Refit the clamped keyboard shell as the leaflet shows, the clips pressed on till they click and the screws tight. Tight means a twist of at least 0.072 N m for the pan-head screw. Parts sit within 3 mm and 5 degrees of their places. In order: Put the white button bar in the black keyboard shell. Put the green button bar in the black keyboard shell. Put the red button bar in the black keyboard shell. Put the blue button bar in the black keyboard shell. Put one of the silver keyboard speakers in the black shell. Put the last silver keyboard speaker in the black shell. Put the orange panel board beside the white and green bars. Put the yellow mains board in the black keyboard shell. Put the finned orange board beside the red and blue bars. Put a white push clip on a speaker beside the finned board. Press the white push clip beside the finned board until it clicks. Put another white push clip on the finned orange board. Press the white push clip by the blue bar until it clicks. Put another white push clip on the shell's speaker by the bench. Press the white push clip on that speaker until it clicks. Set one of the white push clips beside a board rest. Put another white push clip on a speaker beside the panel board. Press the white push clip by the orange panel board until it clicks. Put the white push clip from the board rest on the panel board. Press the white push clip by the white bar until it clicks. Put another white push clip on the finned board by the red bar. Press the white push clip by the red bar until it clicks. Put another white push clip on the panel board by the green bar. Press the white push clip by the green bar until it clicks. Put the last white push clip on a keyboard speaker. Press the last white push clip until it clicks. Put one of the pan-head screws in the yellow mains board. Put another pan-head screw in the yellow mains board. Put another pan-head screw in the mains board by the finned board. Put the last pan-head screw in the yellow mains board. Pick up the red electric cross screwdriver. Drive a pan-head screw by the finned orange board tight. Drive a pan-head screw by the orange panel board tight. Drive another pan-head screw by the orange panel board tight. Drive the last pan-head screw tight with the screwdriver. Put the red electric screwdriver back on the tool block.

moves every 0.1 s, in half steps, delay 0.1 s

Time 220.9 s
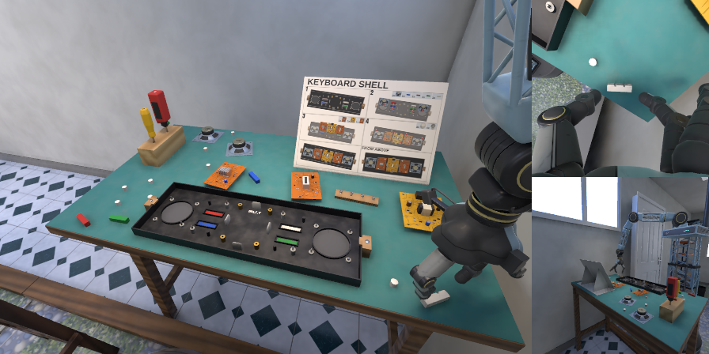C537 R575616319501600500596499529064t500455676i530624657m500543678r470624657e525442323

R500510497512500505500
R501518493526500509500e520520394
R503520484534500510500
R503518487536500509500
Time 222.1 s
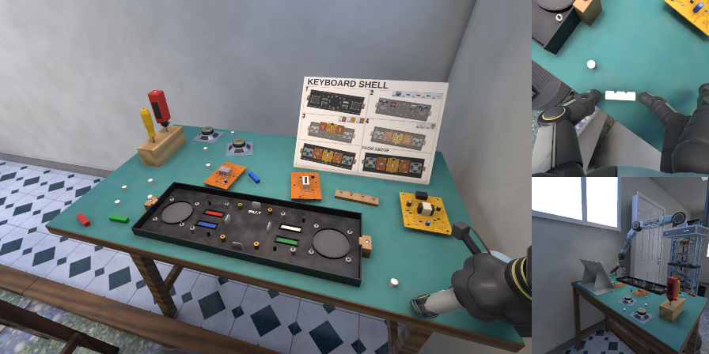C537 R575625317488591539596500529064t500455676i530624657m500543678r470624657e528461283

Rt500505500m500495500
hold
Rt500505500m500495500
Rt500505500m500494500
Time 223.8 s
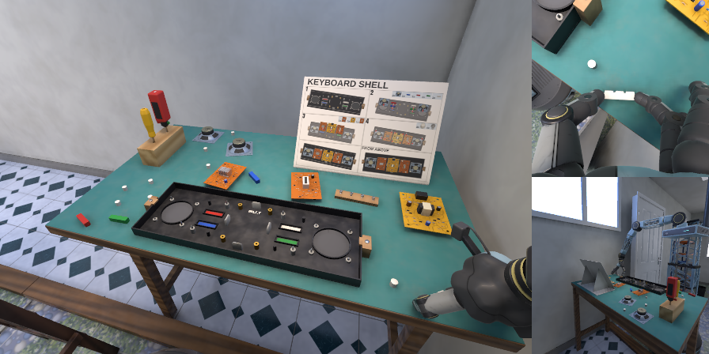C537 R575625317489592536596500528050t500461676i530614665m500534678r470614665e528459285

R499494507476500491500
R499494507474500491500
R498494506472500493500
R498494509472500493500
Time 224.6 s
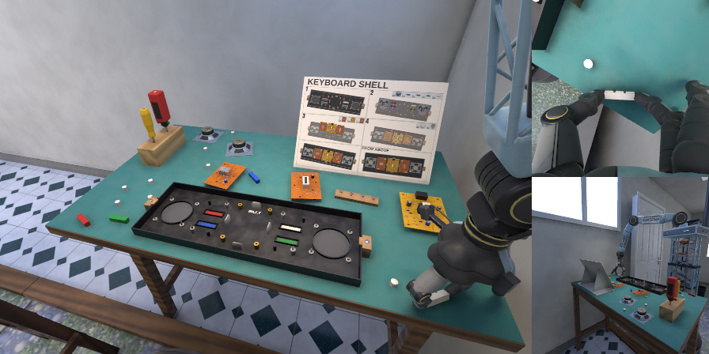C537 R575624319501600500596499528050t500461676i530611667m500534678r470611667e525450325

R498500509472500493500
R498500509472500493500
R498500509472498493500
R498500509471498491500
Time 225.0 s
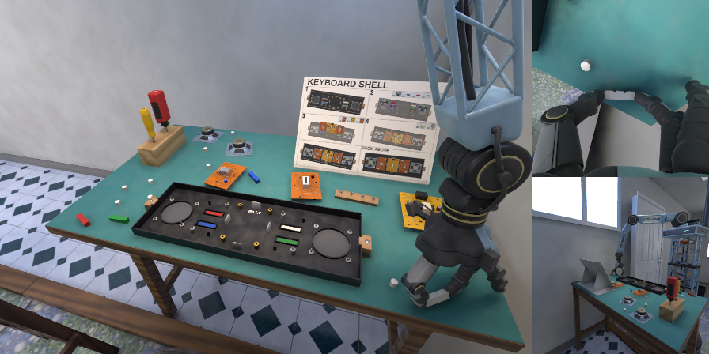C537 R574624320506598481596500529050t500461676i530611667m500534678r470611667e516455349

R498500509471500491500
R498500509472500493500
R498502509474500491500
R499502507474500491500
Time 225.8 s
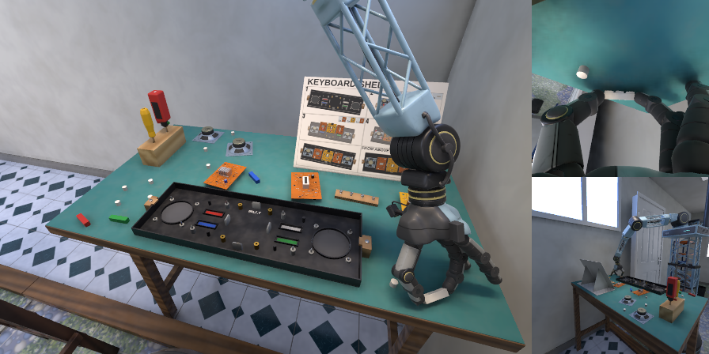C537 R574625321513588455596500529050t500461676i530611667m500534678r470611667e497473376

R499502502510500503500
R497502500512500505500
R498502499515500504500
R500500500517500504500t500503500m500496500
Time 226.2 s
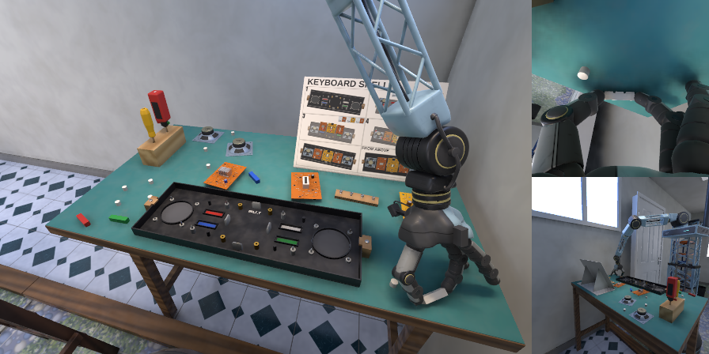C537 R574626322511592463596500529050t500461676i530611667m500534678r470611667e503467370

R500500500513500503500t500501500m500499500
Rt500499500m500501500
hold
Rt500499500m500501500
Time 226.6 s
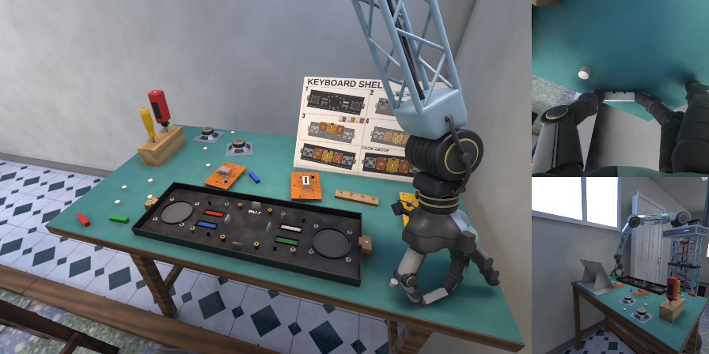C537 R574626322510594468596500529052t500460676i530611667m500535678r470611667e507463365

Rt500498500
Rt500496500m500503500
Rt500493500i500504497m500507500r500504497
Rt500493500i500509494r500509494
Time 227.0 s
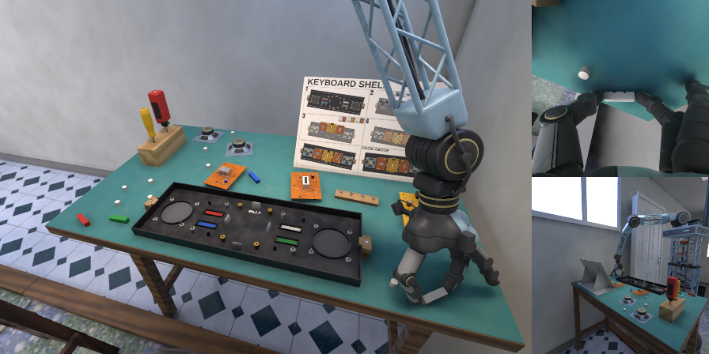C537 R574626322510594468596500529058t500457676i530611667m500538678r470611667e507463365

Rt500493500i500510492r500510492
Ri500508493r500508493
R500488500i500504496r500504496
R500474500504500501500t500499500i500506495r500506495
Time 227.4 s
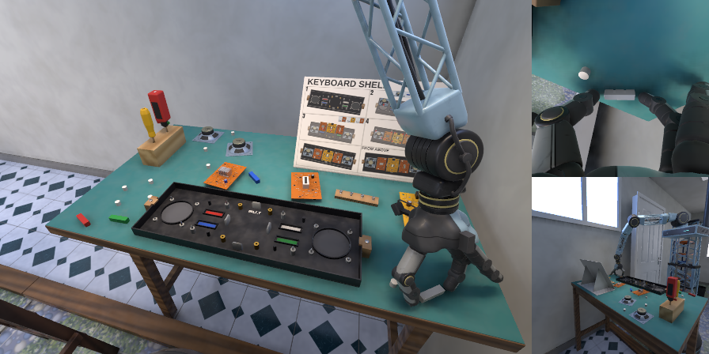C537 R574625322510594468596500529068t500451676i530618663m500542678r470618663e507462365

R500470497515500504500t500501500m500499500
R501476493522502508500t500504500i500503497m500495499r500503497
R504480493528502510500t500503500i500503497m500501500r500503497e554442394
R502482494531500510500t500502500i500501499m500499500r500501499e551446382
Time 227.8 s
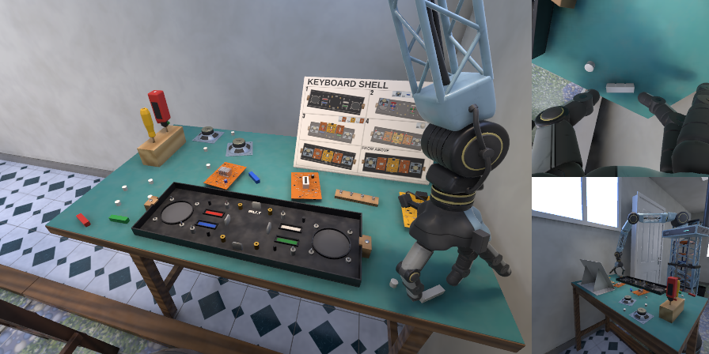C537 R574620322505598482596500529063t500453676i530623659m500540678r470623659e516450350

R501480496529500509500t500502500i500502498m500503500r500502498
R501480496525500508500
R501486498517500504500
R500494500509500502500
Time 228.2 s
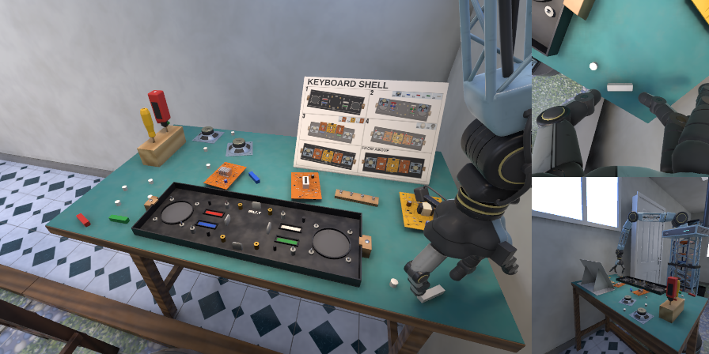C537 R574616322501600499596499529065t500454676i530624657m500543678r470624657e523442329

hold
hold
hold
hold
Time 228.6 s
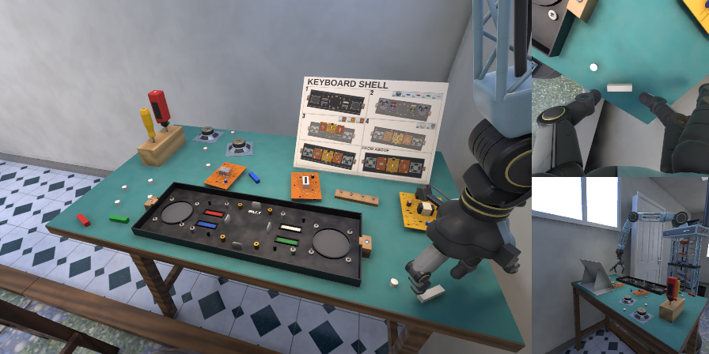C537 R574616322501600500596499529065t500455676i530625657m500543678r470625657e523442328

R500512500498502499500
R499526502497504500500
R497534500496504499500
R501532498496504499500
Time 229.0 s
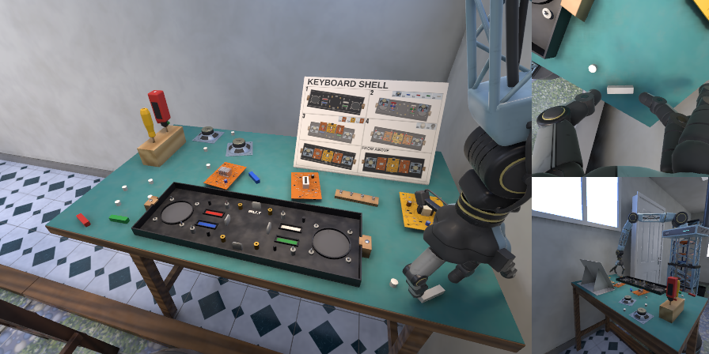C537 R574620322501600498596500527065t500455676i530625657m500543678r470625657e523447330

R498528499
R499522502498502499500t500502500m500498500
R499514502t500505500m500495500
R500506500
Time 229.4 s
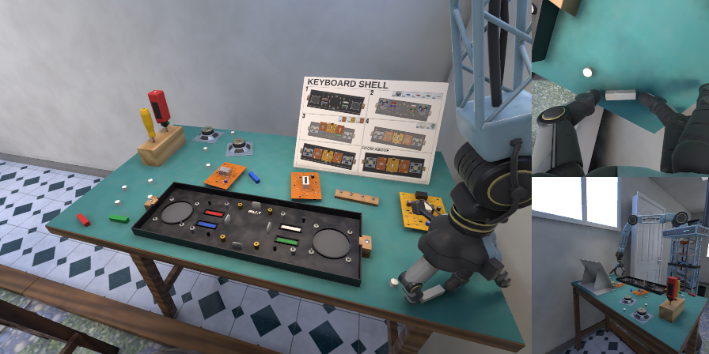C537 R574625322501600497597500525062t500456676i530625657m500541678r470625657e523452332

Rt500505500m500495500
Rt500505500m500495500
Rt500505500m500495500
Rt500505500m500495500
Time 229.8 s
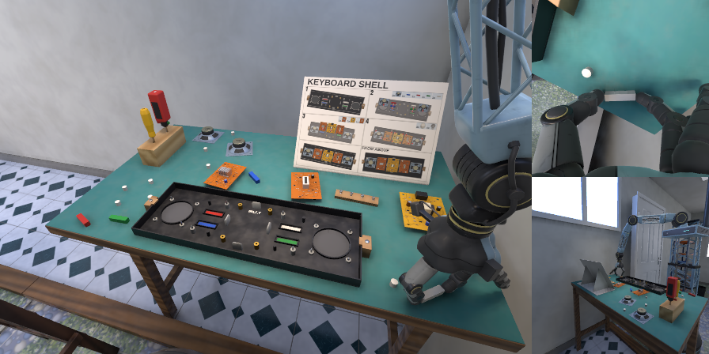C537 R574626321501600497597500525051t500462676i530625657m500536678r470625657e523452332

Rt500502499i500499501m500497499r500499501
Ri500494505m500496499r500494505
Ri500493506r500493506
Rt500503499i500492506m500495499r500492506
R500496500t500504500i500493505r500493505
R500478500i500493505r500493505
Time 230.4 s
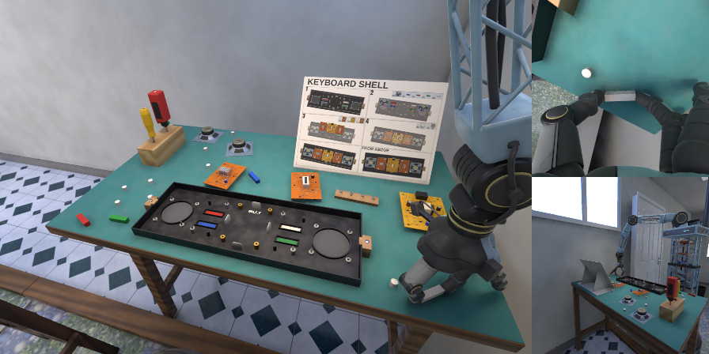C537 R574626321501600497597500525051t500461675i530617663m500536678r470617663e523452332

R497458503
R480442515500502500500
R460438526500506500500
R441444542500514500500
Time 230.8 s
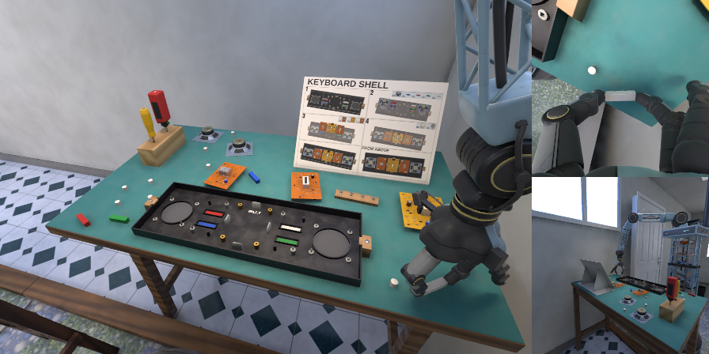C537 R571616323502600497597499524051t500462676i530611667m500536678r470611667e521439334

R427456554499520502500
R419468557500524503500
R417476559500526503500
R416484560499526502500
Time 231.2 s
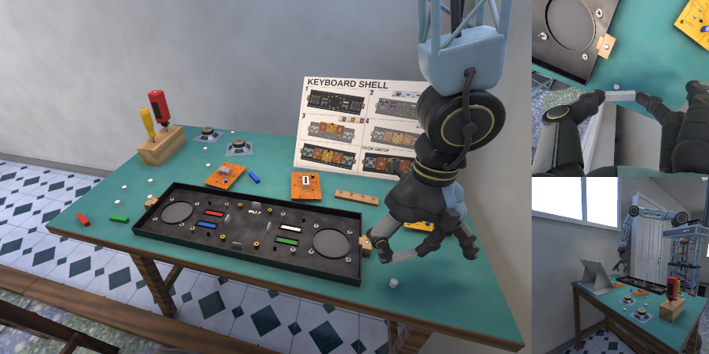C537 R555607335501600497600499508051t500462676i530611667m500536678r470611667e515428344

R415490562500526500500
R414494563500526500500
R415496559500526503500
R416500560500526503500
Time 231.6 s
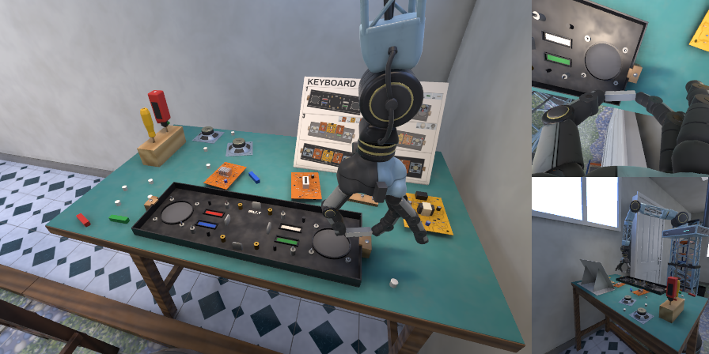C537 R536605348501600497599499488051t500462676i530611667m500536678r470611667e508422355

R415508562500526500500
R416518560500524500500
R419528557502522501500
R431544549502516501500
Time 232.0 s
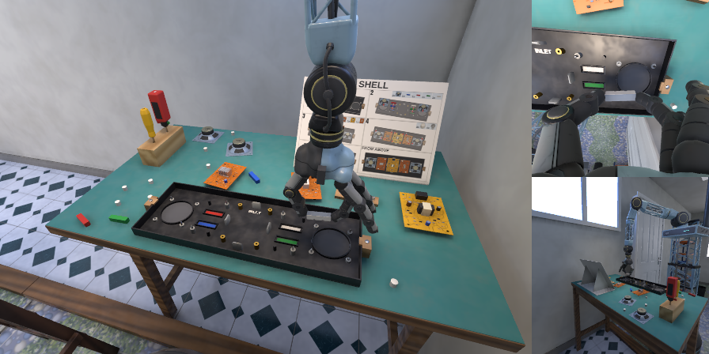C537 R518607361500600497595499469051t500462676i530611667m500536678r470611667e503424364

R447554539502510501500
R468552523500506500500
R488542511
R497524503
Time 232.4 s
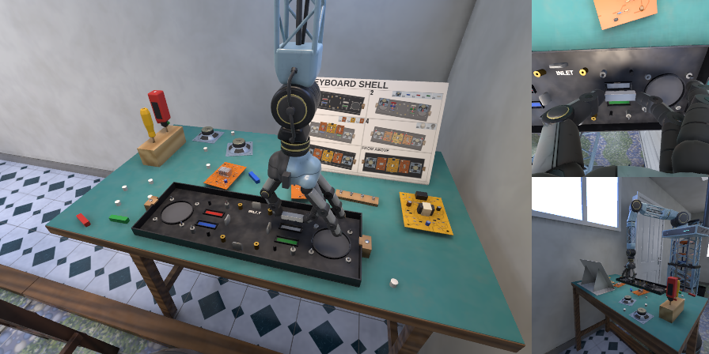C537 R508618368499600497593499462051t500462676i530611667m500536678r470611667e503434367

R501508498
hold
hold
R498508499500498500500
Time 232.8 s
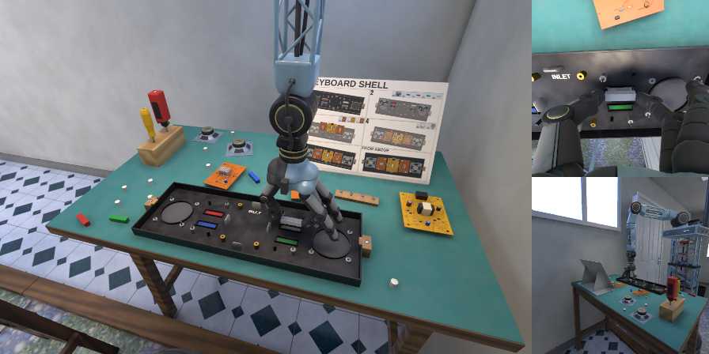C537 R508620368499600497593500462051t500462676i530611667m500536678r470611667e504435367

R496516499
R496520499
R498518499t500502500m500496500
R500512500t500501500m500499500
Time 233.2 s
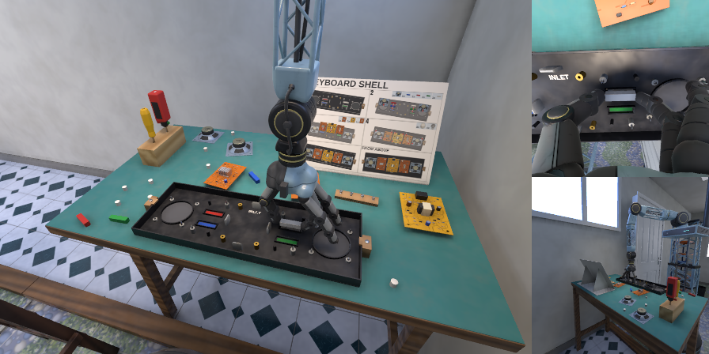C537 R507624368499600497593500463051t500462676i530611667m500536678r470611667e505439366

Rt500499500m500501500
hold
R500502500t500499500m500501500
Rt500498500m500501500
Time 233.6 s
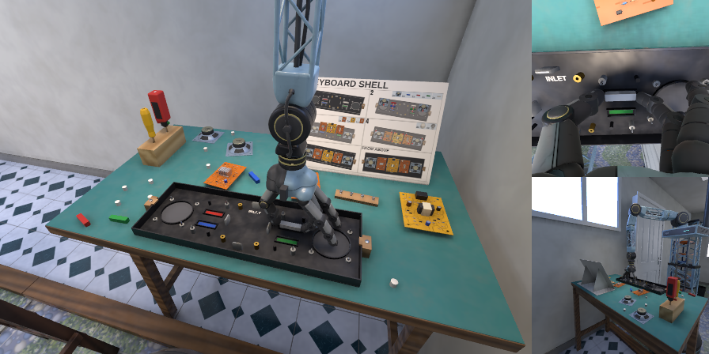C537 R507624368499600497593500463053t500461676i530611667m500537678r470611667e505439366

Rt500496500m500502500
Rt500496500m500503500
Rt500496500m500502500
R500498500t500496500m500501500
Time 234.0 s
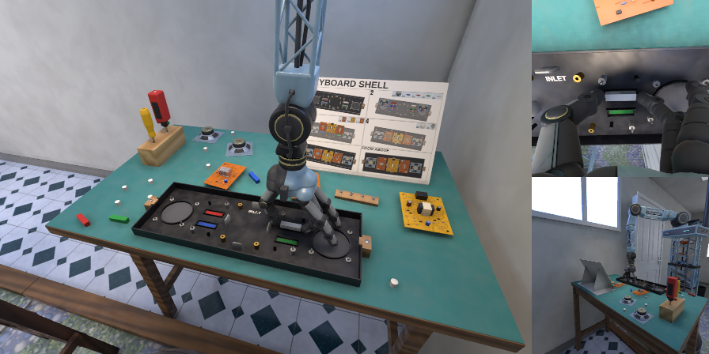C537 R507624368499600497593500463057t500459676i530611667m500540678r470611667e505440366

R500480500
R494460501i500504497m500501500r500504497
R472448503500498500500t500498500i500508494m500503500r500508494
R446448505i500510492r500510492e501450480
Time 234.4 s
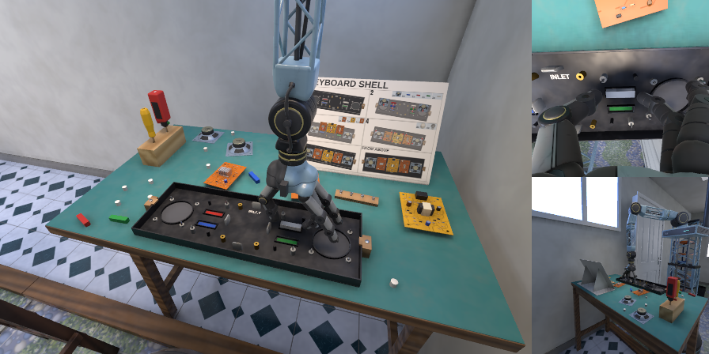C537 R506619368499600497593499463061t500456676i530613666m500540678r470613666e504432365

R424456504500498500500i500509494r500509494e511460468
R407464506502496501500i500506495r500506495e515476466
R399474509503494500500e518494468
R396482510503494500500i500502499r500502499e516510477
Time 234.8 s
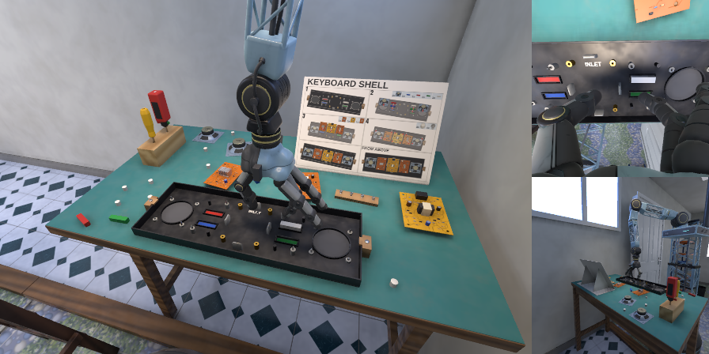C537 R489609370500600498594499466064t500455676i530623658m500542678r470623658e507427358

R396486510504492501500e512516489
R396488510504492501500e508524496
R395492511504492501500
R395496511503492500500
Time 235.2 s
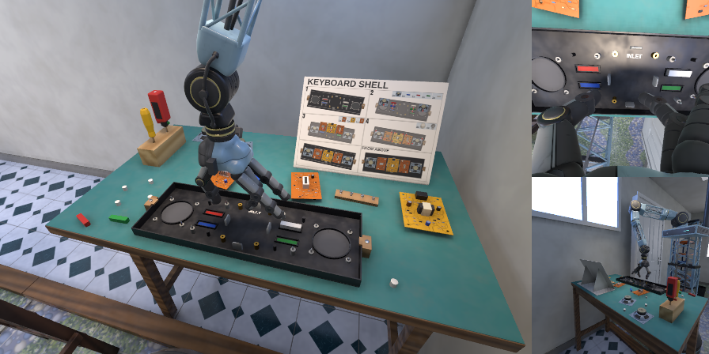C537 R466606372501600500596499471064t500455676i530625657m500542678r470625657e509432357

R395496511504492498500
R393498510506494499500
R396500510504494501500e489554532
R396502510504492501500e480560540
